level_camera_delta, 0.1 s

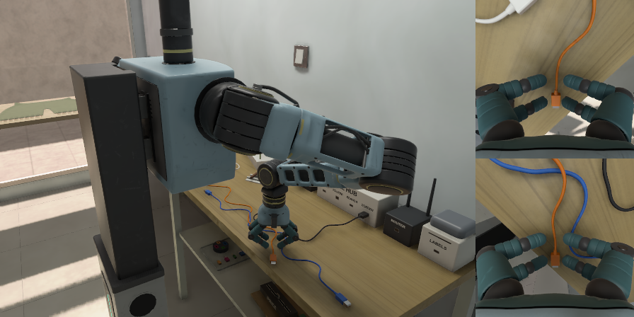R 85 587 817, 0 100 0, 100 0 -7, 20, tips 19 -18 109, 19 18 110, -19 18 109, -19 -18 109. L -180 588 1303, 0 100 0, -45 0 -89, 20, tips 19 18 109, 19 -18 109, -19 -18 109, -19 18 109. Base. Camera 602, -1 37 93, 100 2 0

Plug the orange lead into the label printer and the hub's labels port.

R501504500500500500497t500502499i500496498m500497498r500502499 L501504498500502500501t500499500i500500500r500500500 B500500500
